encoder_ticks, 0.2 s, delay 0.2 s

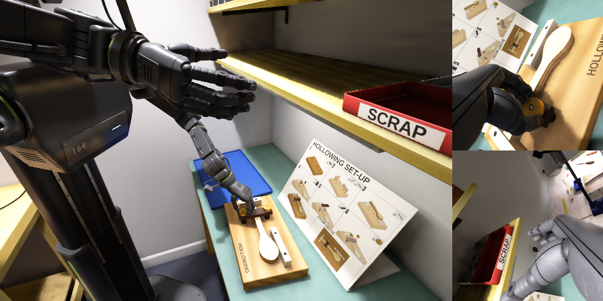R joints 142 40 -120 134 -134 69 23, 515 -80 646, 74 65 -16, 59 -75 -30, 81, tips 13 -10 103, 18 89 104, 3 90 105, -11 90 102, -24 88 86. L joints 7 48 -49 110 2 -55 62, 414 208 101, 1 0 -100, -100 2 -1, 22, tips 14 -23 104, 20 -57 106, 5 -57 105, -8 -34 54, -18 -33 48. Torso joints 922. Base. Camera 619 -371 703, -34 80 -49, 93 35 -8
3669,2504,677,3573,525,2831,2306,81,13,-10,103,18,89,104,3,90,105,-11,90,102,-24,88,86,2129,2589,1487,3301,2076,1423,2748,22,14,-23,104,20,-57,106,5,-57,105,-8,-34,54,-18,-33,48,922,0,0,2048

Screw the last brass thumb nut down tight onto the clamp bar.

3669,2506,677,3573,524,2831,2305,81,13,-10,103,18,89,104,3,90,105,-11,90,102,-24,88,86,2452,2721,1138,3196,2646,1792,2053,6,14,-43,97,18,-47,103,5,-46,101,-8,-34,51,-17,-34,46,922,0,0,2048
